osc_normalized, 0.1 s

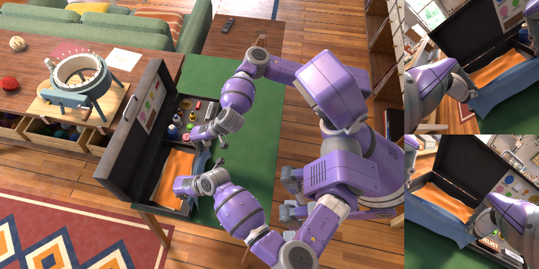R 564 67 129, 1 4 -100, 100 -7 1, 0, tips 16 34 124, 21 46 124, 3 43 124, -12 47 121. L 575 243 130, 0 -5 -100, -100 6 -1, 0, tips 17 -36 124, 21 -49 125, 5 -45 124, -13 -47 122. Base. Camera 415 606 1096, 13 -53 -84, -98 -18 -4

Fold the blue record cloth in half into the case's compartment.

[0.036, 0.002, -0.020, 0.000, 0.000, 0.000, 1.00, 0.000, 0.000, 0.000, 0.000, 0.000, 0.000, 0.000, 0.000, 0.000, 0.000, 0.000, 0.000, 0.035, 0.003, -0.019, 0.000, 0.000, 0.000, 1.00, 0.000, 0.000, 0.000, 0.000, 0.000, 0.000, 0.000, 0.000, 0.000, 0.000, 0.000, 0.000, 0.000, 0.000, 0.000]
